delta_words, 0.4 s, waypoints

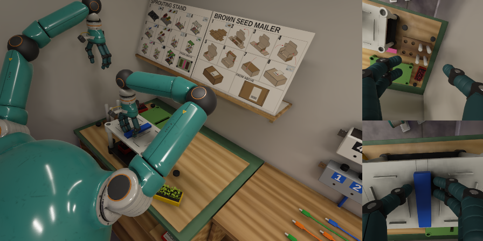R -166 571 727, 1 100 1, -72 0 70, 34, tips 0 -26 146, 12 25 147, -12 25 147. L -343 374 961, -2 100 0, -84 -2 54, 67, tips 0 42 145, 12 -41 146, -12 -41 146. Base. Camera 768, 5 57 82, 100 -8 0

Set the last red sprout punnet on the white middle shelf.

R right 6 up 33 away 13 cw 6 tipleft 1 open 2t500499500i500501500m500501500 L right 0 open 1t500500500i500500500m500500500 B500500500
